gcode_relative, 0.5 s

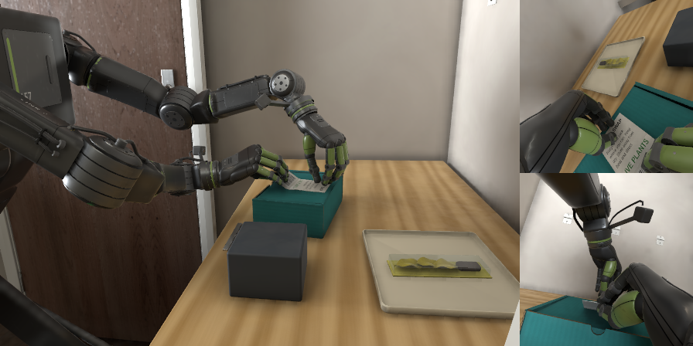R 576 71 97, 86 25 -45, 51 -32 80, 0, tips 15 38 124, 21 48 125, 4 51 125, -13 51 122, -28 49 109. L 663 39 92, 2 -2 -100, -71 70 -3, 8, tips 15 -35 125, 21 -58 126, 4 -58 125, -13 -59 121, -28 -61 109. Base. Camera 551 -797 347, -3 96 -28, 100 2 -3

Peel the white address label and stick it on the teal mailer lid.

T1 G91 G1 X-0.4 Y0.0 Z0.3
T2 G91 G1 X-1.1 Y-1.3 Z-13.2 A0.0 B0.0 C0.0 S7.8
